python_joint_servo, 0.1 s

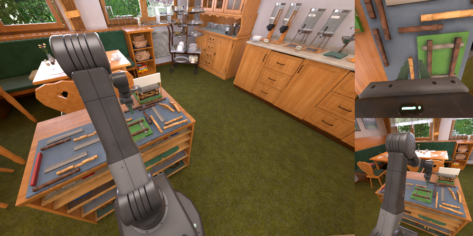R joints 5 41 76 0 63 85, 593 -116 860, -1 0 -100, -100 1 1, 26. Torso joints 357. Base. Camera -99 -44 1402, 61 -38 -70, -53 -85 0
arm.servo_j([0.094, 0.717, 1.330, 0.000, 1.100, 1.489])
arm.gripper.move(0.026)
torso.move(0.357)
base.move(0.000, 0.000, 0.000)

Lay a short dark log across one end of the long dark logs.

arm.servo_j([0.109, 0.814, 1.149, -0.001, 1.179, 1.473])
